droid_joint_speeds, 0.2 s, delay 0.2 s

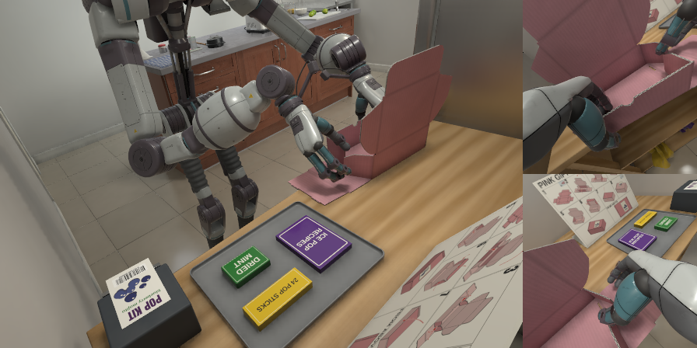R joints 33 13 -34 111 -4 -87 112, 697 2 944, 45 56 -70, 54 -79 -29, 64, tips 21 16 153, 30 100 155, 6 100 155. L joints 31 44 -31 116 26 -70 35, 644 228 904, 7 -1 -100, -99 12 -7, 56, tips 22 -20 153, 30 -96 155, 6 -96 154. Torso joints 545. Base. Camera 1120 -558 1363, -68 49 -54, 65 75 -14

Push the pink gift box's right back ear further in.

[0.01, 0.00, 0.00, -0.01, 0.00, 0.00, 0.00, 0.46, 0.000, 0.000, 0.000, 0.000, 0.000, 0.000, 0.000, 0.000, 0.000, 0.00, -0.01, -0.01, -0.03, -0.01, 0.02, -0.01, 0.53, 0.000, 0.000, 0.000, 0.000, 0.000, 0.000, 0.000, 0.000, 0.000, -0.001, 0.000, 0.000, 0.00]
